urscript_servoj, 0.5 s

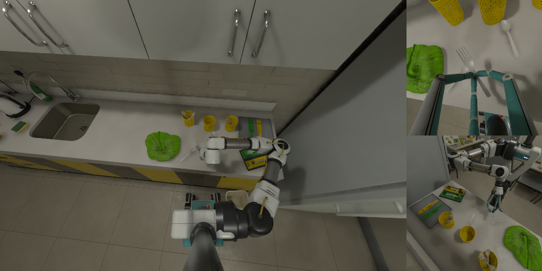R joints 79 37 -80 131 -124 85 40, 440 13 92, 46 24 -85, -49 -73 -47, 4, tips 0 -7 199, 11 6 200, -5 2 199. Torso joints 378. Base. Camera 62 -8 1005, 48 0 -88, 0 -100 0
servoj([1.3835, 0.6403, -1.3925, 2.2901, -2.1671, 1.4911, 0.6972])
rq_move(249)
set_thumb([0.000, -0.007, 0.199])
set_index([0.011, 0.006, 0.200])
set_middle([-0.005, 0.002, 0.199])
set_torso([0.378])
set_base([0.000, 0.000, 0.0000])

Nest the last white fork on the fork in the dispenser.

servoj([1.5144, 0.9767, -1.4487, 2.3763, -1.9578, 1.4904, 0.0245])
rq_move(255)
set_thumb([0.000, -0.003, 0.198])
set_index([0.003, 0.002, 0.197])
set_middle([0.002, -0.001, 0.196])
set_base([0.000, 0.000, -0.0003])
